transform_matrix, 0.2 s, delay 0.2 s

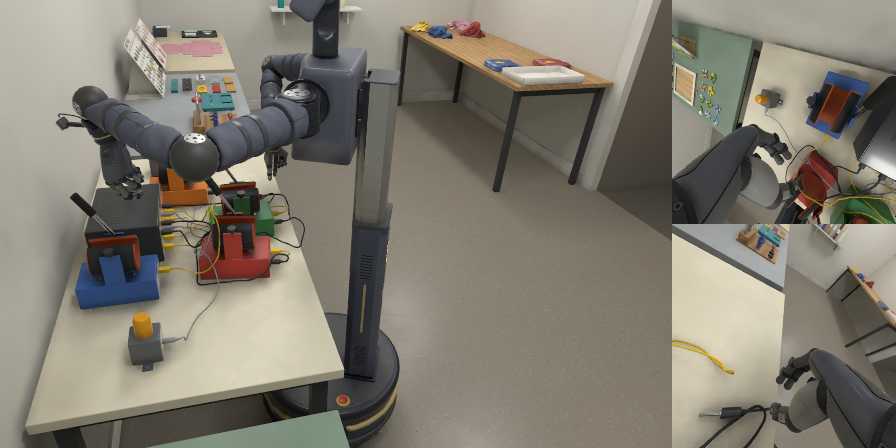R 291 -245 889, 4 8 -100, 10 -99 -8, 26, tips 15 26 124, 24 67 125, 6 67 125, -10 40 66, -22 39 60. L 441 371 1133, -24 -63 -74, 14 -78 61, 29, tips 15 -25 124, 23 -68 126, 6 -69 125, -10 -40 66, -22 -39 59. Base. Camera -219 1379 1711, 13 -84 -52, -98 -18 4
right matrix: 0.994 0.099 0.044 0.291 0.096 -0.992 0.080 -0.245 0.051 -0.075 -0.996 0.889; gripper: 0.026; thumb: 0.015 0.026 0.124; index: 0.024 0.067 0.125; middle: 0.006 0.067 0.125; ring: -0.010 0.040 0.066; little: -0.022 0.039 0.060
left matrix: 0.961 0.136 -0.240 0.441 -0.046 -0.779 -0.626 0.371 -0.272 0.612 -0.742 1.133; gripper: 0.029; thumb: 0.015 -0.025 0.124; index: 0.023 -0.068 0.126; middle: 0.006 -0.069 0.125; ring: -0.010 -0.040 0.066; little: -0.022 -0.039 0.059
base: 0.000 0.000 0.000

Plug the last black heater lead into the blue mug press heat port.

right matrix: 0.909 0.416 0.010 0.305 0.415 -0.908 0.064 -0.224 0.035 -0.054 -0.998 0.875; ring: -0.010 0.040 0.065; little: -0.021 0.039 0.060
left matrix: 0.961 0.136 -0.239 0.441 -0.046 -0.778 -0.626 0.371 -0.271 0.613 -0.742 1.133; thumb: 0.014 -0.024 0.124; index: 0.023 -0.069 0.126; little: -0.021 -0.039 0.058
